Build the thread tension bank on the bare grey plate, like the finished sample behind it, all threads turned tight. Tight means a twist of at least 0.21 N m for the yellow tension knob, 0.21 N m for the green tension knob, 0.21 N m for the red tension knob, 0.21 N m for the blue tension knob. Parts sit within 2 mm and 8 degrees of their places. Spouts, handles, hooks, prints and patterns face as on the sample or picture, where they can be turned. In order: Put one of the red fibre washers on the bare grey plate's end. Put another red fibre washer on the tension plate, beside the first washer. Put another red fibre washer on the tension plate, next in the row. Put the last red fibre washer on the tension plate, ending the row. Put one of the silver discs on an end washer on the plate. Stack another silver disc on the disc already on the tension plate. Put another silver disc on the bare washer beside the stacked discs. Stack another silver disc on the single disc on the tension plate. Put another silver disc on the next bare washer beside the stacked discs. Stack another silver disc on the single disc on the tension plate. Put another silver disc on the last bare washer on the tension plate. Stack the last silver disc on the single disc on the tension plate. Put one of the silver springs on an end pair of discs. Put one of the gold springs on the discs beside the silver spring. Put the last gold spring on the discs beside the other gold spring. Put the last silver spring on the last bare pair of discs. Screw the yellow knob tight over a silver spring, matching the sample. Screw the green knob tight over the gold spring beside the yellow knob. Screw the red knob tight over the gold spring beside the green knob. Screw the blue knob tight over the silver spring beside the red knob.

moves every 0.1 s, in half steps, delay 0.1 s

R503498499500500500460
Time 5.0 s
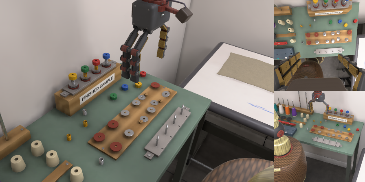C537 R507589395500600500557500582132e557462323

R499504496500500500460
R496514492500500500460
R488532487
R477554479
R471574473500498500460
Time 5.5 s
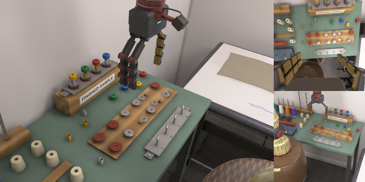C537 R504595393500600500557500582123e555463325

R468584470501498503460
R467588467501498503460
R469588468499498502460
R470590471499498502460
R472590471501498503460
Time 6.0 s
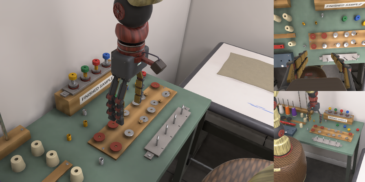C537 R495619385501600500556500583088e543469334

R475580474501498503462
R481566481
R488548487
R494530492
R499514496
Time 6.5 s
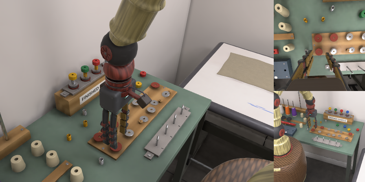C537 R489638380500600500555500583046e530479343

hold
R500498500500500500500
hold
hold
R504502501
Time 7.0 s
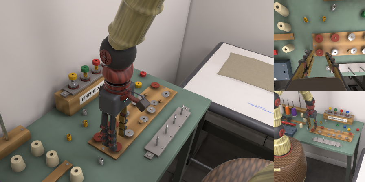C537 R489639380500600500555500583046e528480344

R504512499
R504520499
R502526501
R502524501
R503516499
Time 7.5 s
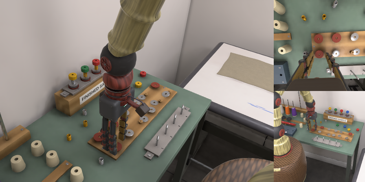C537 R489645380500600500555500583046e526483346

R503506499
R503500499
hold
R503496499500500500483
hold
R502498501
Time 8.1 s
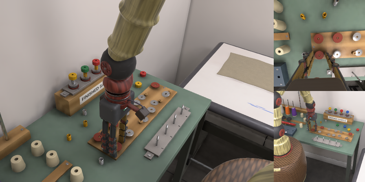C537 R489647380500600500555500583046e525484347

R502498501
hold
hold
hold
hold
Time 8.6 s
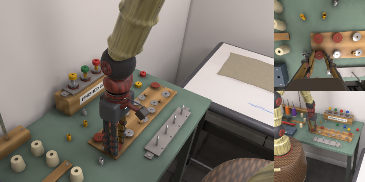C537 R489647380500600500555500583034e525484347

R503498499499500502493
R503498499499500502504
hold
hold
hold
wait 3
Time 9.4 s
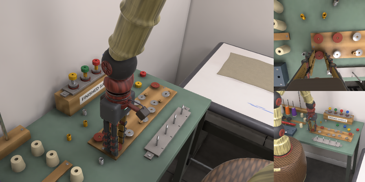C537 R489647380500600500555500583034e525484347

hold
R503496499
R503494499
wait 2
R502496501
R502486501
R504472499
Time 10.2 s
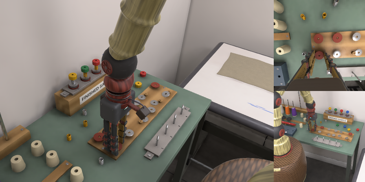C537 R489646380500600500555500583034e525484347

R511454500
R520444503
R544452507
R571468510
R588484514
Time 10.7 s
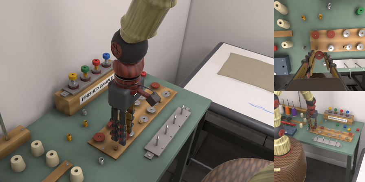C537 R496635381499600500555501583034e534477342

R594494516
R586502513
R571504510
R549504506
R529504502
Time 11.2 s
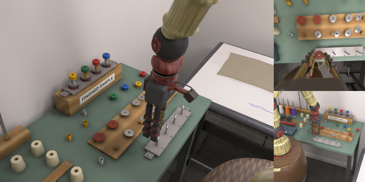C537 R518634385499600499555501583034e546474342

R513502500
hold
hold
R502502501
R501506503
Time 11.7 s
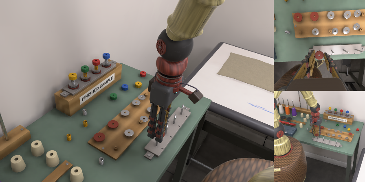C537 R520635385500600500555500583034e547474342

R501508503
R502510501
R503518499
R501528496
R503538499
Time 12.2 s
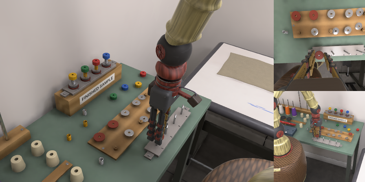C537 R520640386499600500555501583034e545476345

R503540499
R503532499
R503518499
hold
hold
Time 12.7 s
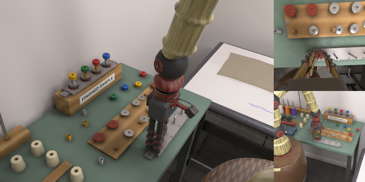C537 R520648386500600500555500583034e541482352

R503500499500500500512
hold
hold
hold
hold
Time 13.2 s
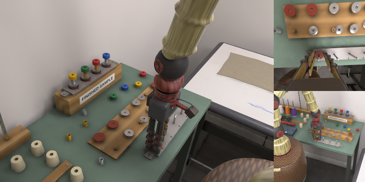C537 R521648386500600500555500583041e541482352

hold
hold
hold
R501490498
R501476498
R499454497
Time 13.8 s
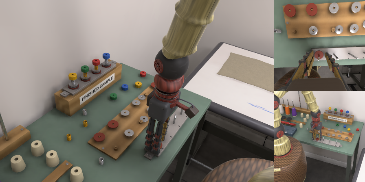C537 R520647386500600500555500583046e542481351

R494440498
R478444501
R459460503
R432478506
R415492507
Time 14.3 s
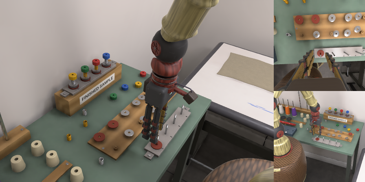C537 R516635386499600500555500583046e544475343

R406498508
R404500507
R407502506
R412506503
R427510504
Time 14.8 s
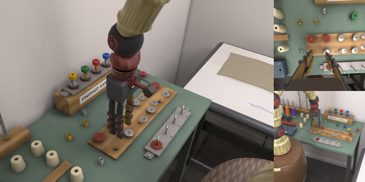C537 R490635388501600500555500583046e531479345

R444514504
R463514502
R480510502
hold
R500498500500500500500
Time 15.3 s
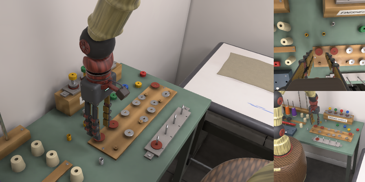C537 R476639389500600500555500583046e522484348

hold
hold
R502508501
R503518499
R503526499
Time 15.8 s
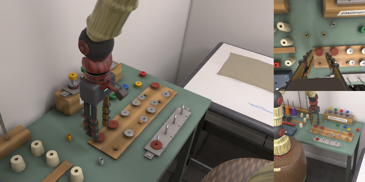C537 R476640389500600500555500583046e521485349

R501526498
R503522499
R503512499
hold
R503498499
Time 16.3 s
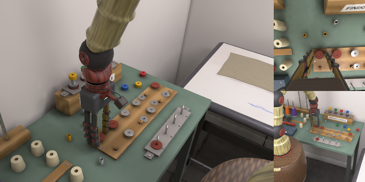C537 R476647389500600500555500583046e518489351

R502498501500500500483
hold
hold
hold
hold
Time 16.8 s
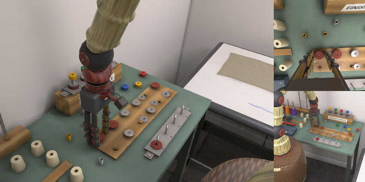C537 R476647389501600500555500583042e518489351

hold
hold
R503496499499500502493
R503496499499500502504
hold
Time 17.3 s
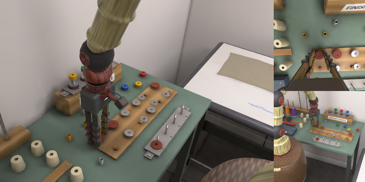C537 R476647389500600500555500583034e518489351

hold
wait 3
R503486499
R503472499
R508454501
R518446502
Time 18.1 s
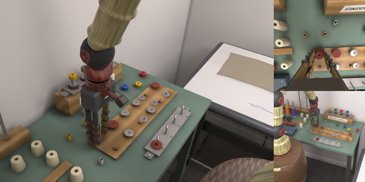C537 R476644389500600500555501583034e520487350

R544452509
R572468512
R590484514
R600494516501500498500
R602498516
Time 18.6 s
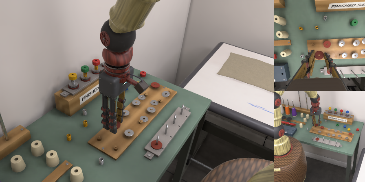C537 R490634391499600499555501583034e532479347

R602498516
R602500516
R598500515
R585500512
R569502509
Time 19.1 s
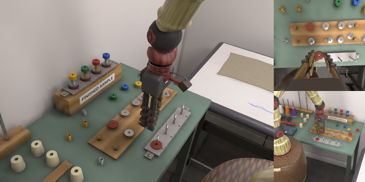C537 R517635396499600499555501583034e545476348

R547504506
R527504503
R512502502
hold
hold
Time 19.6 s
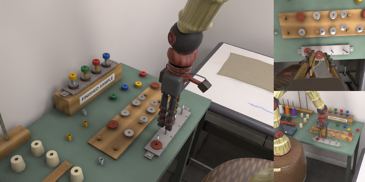C537 R529636398500600500555500583034e550476350

R499496496
hold
hold
hold
R501496498
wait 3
R500502500
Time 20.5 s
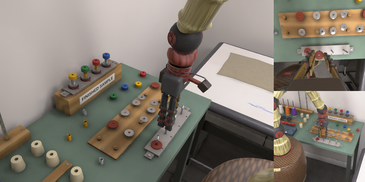C537 R529636398500600500555500583034e550476349

R500506500
R500508500
R501510498
R501518496
R501528498
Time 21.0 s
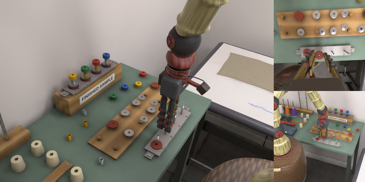C537 R529639398500600500555500583034e549478351

R501536498
R501536498
R501526498
R501514496
hold
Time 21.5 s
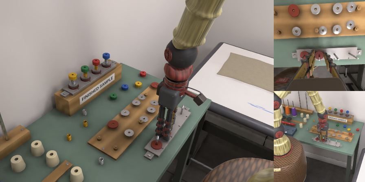C537 R529648398500600500555500583034e546483358

R501500498
hold
hold
R501500498500500500512
hold
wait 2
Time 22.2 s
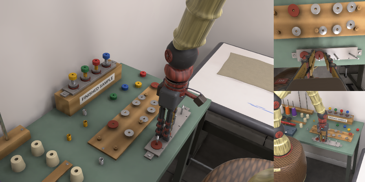C537 R529648398500600500555500583034e546484358

hold
hold
hold
hold
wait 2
R501486498
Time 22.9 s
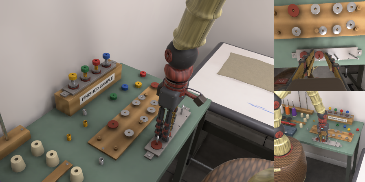C537 R529648398500600500555500583045e546484358

R499470497
R496448499
R488436498
R463446502
R436464507
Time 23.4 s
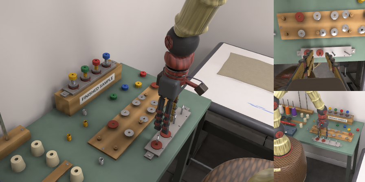C537 R525636398500600500555500583046e548477350

R411484512
R396496513
R393504509
R397506511
R412510510
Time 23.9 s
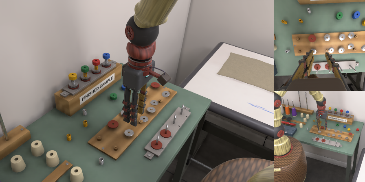C537 R500635401501600500555500583046e537480352

R430514507
R454514503
R474512502
R489506500
hold
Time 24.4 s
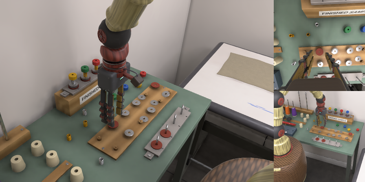C537 R485639403501600500555500583046e527486355

hold
hold
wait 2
R504498499
hold
R502496501
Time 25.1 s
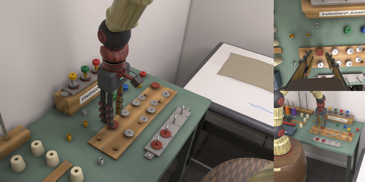C537 R485639403500600500555500583046e527486355

hold
hold
R503506499
R502516501
R500526500
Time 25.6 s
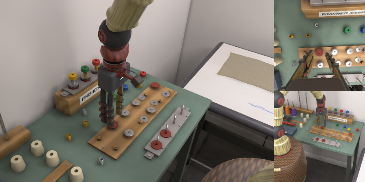C537 R485640403500600500555500583046e527486356

R500528500
R501520498
R503510499
hold
hold
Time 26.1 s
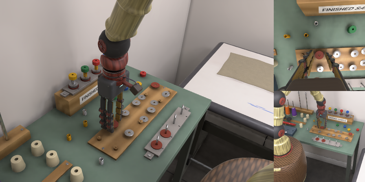C537 R485646404500600500555500583046e524490359

R501496498500500500483
hold
R500498500
hold
hold
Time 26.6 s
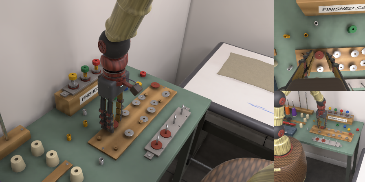C537 R485646404500600500555500583044e524490359

hold
hold
hold
R501496498502500501493
R501496498502500501504
hold
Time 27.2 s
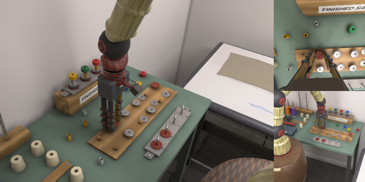C537 R485646404500600500555500583034e524490359

hold
R503498499
hold
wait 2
R501486498
R503472499
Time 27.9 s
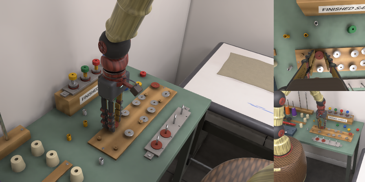C537 R485646404500600500555500583034e524490359

R506456500
R519448500
R543452504498500499500
R568468507
R588484509
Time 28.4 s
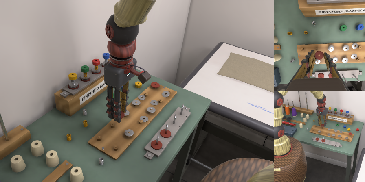C537 R492635404500600500555500583034e530483354

R597494513
R602498512
R602498510
R600498511
R594498509
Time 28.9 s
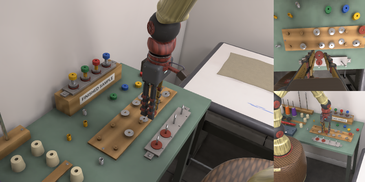C537 R518634408499600499555501583034e544479354

R582500507
R566504506
R546506503
R525504500
R511500500
